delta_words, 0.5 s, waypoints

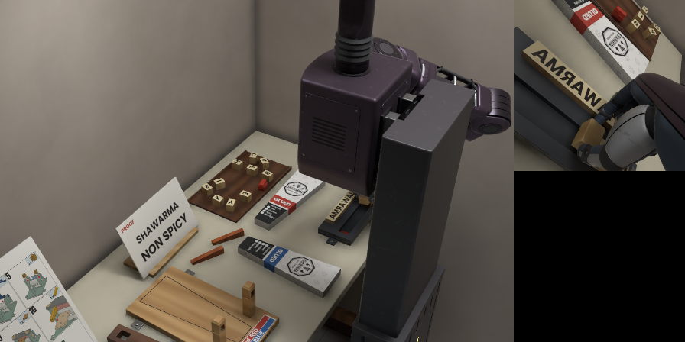R 287 1093 1381, 12 99 -7, -84 14 53, 14, tips 13 20 104, 13 56 105, 6 38 53, -8 34 48, -18 34 44. Base. Camera 1151, 0 59 81, 100 1 0

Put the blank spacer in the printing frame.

R left 3 down 17 away 2 tipaway 0 close 14t501513496i502488496m500500500r500500500l500500500 B500500500
